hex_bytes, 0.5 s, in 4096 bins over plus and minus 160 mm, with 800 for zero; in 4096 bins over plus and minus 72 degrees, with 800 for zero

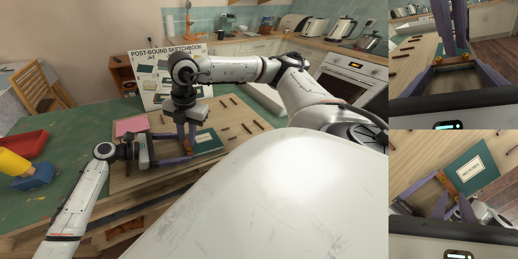R -26 375 303, 1 100 0, 91 0 -42, 29. L -45 423 312, 89 31 33, 34 1 -94, 110. Base. Head -45 46. Camera 453, 0 72 69, 100 0 0

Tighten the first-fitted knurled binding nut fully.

94E6D48088007FA2F4C6980080080080080080031F800800800800800
